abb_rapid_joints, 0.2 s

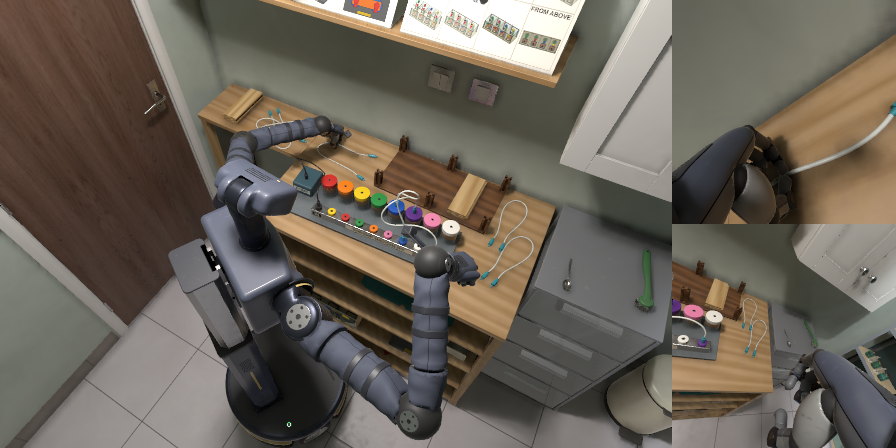R joints 111 75 -66 120 91 -100 44, 423 -324 1229, 0 0 -100, 100 1 0, 15, tips 17 26 107, 17 68 108, 6 44 74, -10 40 66, -21 39 59. L joints 52 64 -58 73 47 -56 52, 603 553 862, 0 0 -100, -81 -59 0, 0, tips 18 -37 106, 19 -51 108, 6 -45 63, -10 -42 56, -22 -41 51. Torso joints 696. Base. Camera -63 -646 2204, 27 51 -81, 86 -50 -3
T_ROB_R: MoveAbsJ [111.2,74.9,-65.8,120.0,90.9,-99.6,44.0], vmax, fine, tool0;
T_ROB_R: g_MoveTo 14.8;
T_ROB_R: Set_thumb [17.0,26.0,106.7];
T_ROB_R: Set_index [17.1,68.0,107.8];
T_ROB_R: Set_middle [6.2,43.6,73.7];
T_ROB_R: Set_ring [-9.7,40.2,65.7];
T_ROB_R: Set_little [-21.5,39.5,59.3];
T_ROB_L: MoveAbsJ [51.7,64.0,-58.4,73.2,47.0,-56.0,52.3], vmax, fine, tool0;
T_ROB_L: g_MoveTo 0.0;
T_ROB_L: Set_thumb [17.9,-36.5,106.5];
T_ROB_L: Set_index [19.4,-51.5,107.8];
T_ROB_L: Set_middle [6.3,-44.6,63.4];
T_ROB_L: Set_ring [-9.9,-42.4,56.2];
T_ROB_L: Set_little [-21.7,-41.2,51.1];
Set_torso [696.0];
Set_base [0.0,0.0,0.0];

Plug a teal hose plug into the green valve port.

T_ROB_R: g_MoveTo 14.9;
T_ROB_R: Set_thumb [17.1,26.3,107.4];
T_ROB_R: Set_index [17.0,67.8,107.8];
T_ROB_R: Set_middle [6.2,43.7,73.9];
T_ROB_R: Set_ring [-9.7,40.2,65.8];
T_ROB_R: Set_little [-21.3,39.5,59.4];
T_ROB_L: g_MoveTo 10.6;
T_ROB_L: Set_thumb [16.9,-26.6,107.5];
T_ROB_L: Set_index [17.4,-67.5,107.8];
T_ROB_L: Set_middle [6.3,-43.7,70.0];
T_ROB_L: Set_ring [-9.9,-40.8,62.7];
T_ROB_L: Set_little [-20.6,-39.5,56.9];
